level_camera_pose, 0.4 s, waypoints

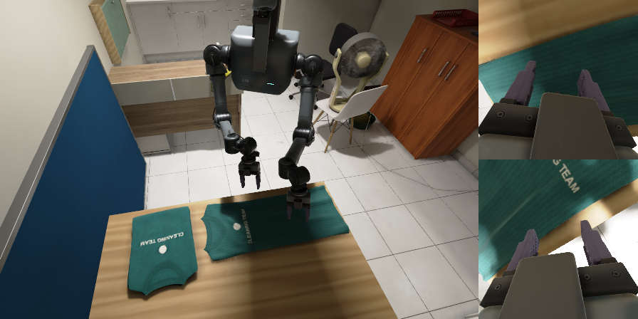R 65 923 657, 10 92 -38, -95 21 25, 66. L 269 923 489, 11 92 -37, -95 21 25, 66. Base. Camera 1838, 1 75 67, 100 -1 0
R516731414510592462405521525066 L567731372511592463405521525066 B500500500

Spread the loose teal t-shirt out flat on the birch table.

R523731413510594466402516515069 L565731369510594466403516515069
